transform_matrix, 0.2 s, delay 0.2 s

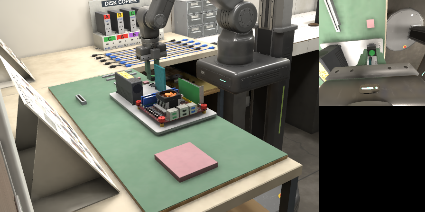R 397 -94 68, 0 0 -100, -100 1 0, 25. Base. Camera 966 997 483, -43 -80 -41, -87 50 -6
matrix: -0.006 -1.000 -0.005 0.397 -1.000 0.006 0.000 -0.094 0.000 0.005 -1.000 0.068; gripper: 0.025
base: 0.000 0.000 0.000

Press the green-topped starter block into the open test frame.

matrix: -0.006 -1.000 -0.003 0.397 -1.000 0.006 0.000 -0.094 0.000 0.003 -1.000 0.055; gripper: 0.000
